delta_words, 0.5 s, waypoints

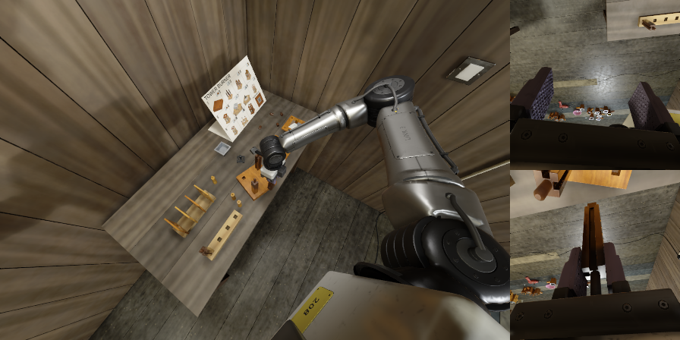R 76 631 291, 11 99 -8, 56 0 83, 24. L -414 186 -162, 0 100 0, 76 0 64, 94. Base. Head -40 63. Camera 1653, 0 89 46, 100 0 0

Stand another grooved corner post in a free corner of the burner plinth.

R right 3 down 27 away 62 cw 17 close 24 L right 0 B500500500 E500500
